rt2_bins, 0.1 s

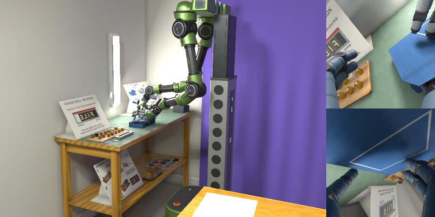R 545 -18 56, -3 67 -74, -80 43 41, 80, tips 0 -49 146, 12 48 147, -12 48 147. L 484 97 81, 95 -1 -30, -22 -71 -67, 83, tips 0 53 145, 12 -48 147, -12 -48 147. Base. Camera -692 2249 618, 40 -90 -19, -91 -41 1

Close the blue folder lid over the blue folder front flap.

0 127 128 128 129 125 130 94 128 128 128 128 128 128 128 128 128 126 138 129 128 128 128 68 128 127 128 128 128 128 128 128 128 128 128 128
